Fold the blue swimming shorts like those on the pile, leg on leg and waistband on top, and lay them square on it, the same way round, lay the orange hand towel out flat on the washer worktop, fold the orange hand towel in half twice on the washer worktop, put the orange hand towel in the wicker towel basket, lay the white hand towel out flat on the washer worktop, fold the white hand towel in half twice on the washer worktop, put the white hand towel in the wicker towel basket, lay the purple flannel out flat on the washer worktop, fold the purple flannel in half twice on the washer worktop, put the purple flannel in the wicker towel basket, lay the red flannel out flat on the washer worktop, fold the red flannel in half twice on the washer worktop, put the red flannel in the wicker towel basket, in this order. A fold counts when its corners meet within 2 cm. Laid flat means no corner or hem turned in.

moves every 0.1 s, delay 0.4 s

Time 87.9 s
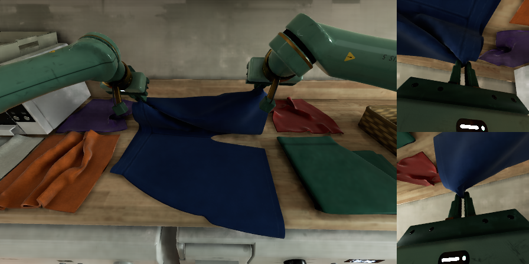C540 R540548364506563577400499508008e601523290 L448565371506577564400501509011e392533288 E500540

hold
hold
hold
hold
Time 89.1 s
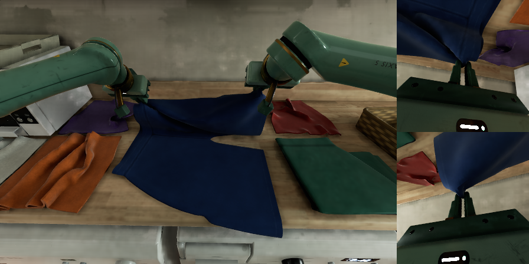C540 R540550364506563577400499508008e601524291 L448566372506577564400501509011e392534289 E500540

hold
hold
hold
R500500499 L500500499
Re500497499 Le500498499
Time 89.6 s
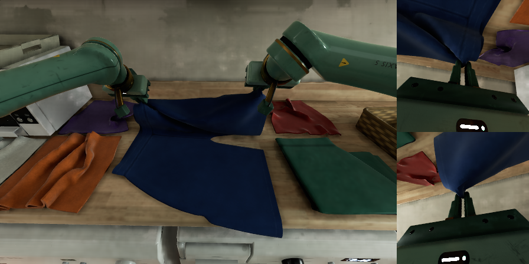C540 R540550364506563577400499508008e601524291 L448566372506577564400501509011e392534289 E500540

Re499496499 Le501496498
Re499495498 Le501495498
R500500499e499495498 L500500499e501495498
R501501499500500499500e499495498 Le501494497
Re499493497 Le502492497
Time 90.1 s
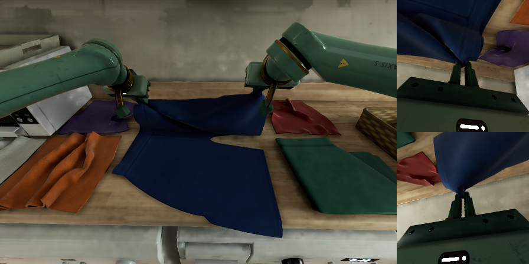C540 R540551365506563577400499508008e601524290 L448567372506577564400501509011e392534288 E500540

R500500499e499493497 Le502491497
Re499492497 Le502491496
R500501499e499491497 Le502490496
Re499491497 L500500500e503490496
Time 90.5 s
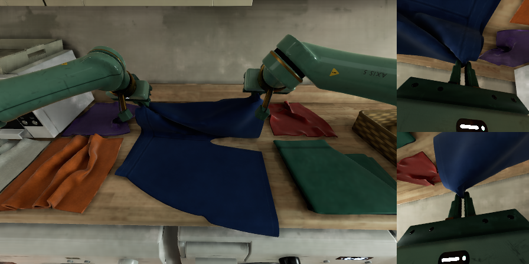C540 R541556367507563577400500508008e600527292 L448573374506577563400501509011e393536289 E500540

Re499491497 Le503490496
Re498489496 Le503489496
Re498486496 Le503489496
R500499499e498481497 Le503489496
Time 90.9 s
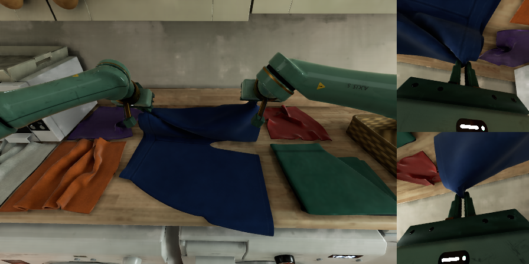C540 R540563369507563577400500508008e600531293 L448579377506577564400501509011e393540291 E500540

Re497480497 Le503490497
Re497480498 Le503490497
Re497482498 Le503490497
R501498499e496482498 Le504490497
